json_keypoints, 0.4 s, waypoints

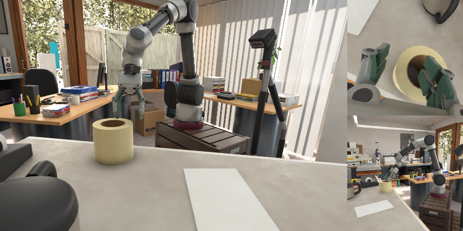R 763 154 1058, 36 56 -75, 85 -53 1, 67. Camera 1059 747 1229, -61 -74 -26, -78 63 4
{"arm": {"points": [720.6, 86.9, 1147.4, 726.6, 177.2, 1057.4, 800.4, 131.4, 1058.3]}}

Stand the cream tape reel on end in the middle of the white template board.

{"arm": {"points": [729.5, 100.5, 1118.8, 735.9, 190.2, 1028.3, 809.3, 143.9, 1029.2]}}
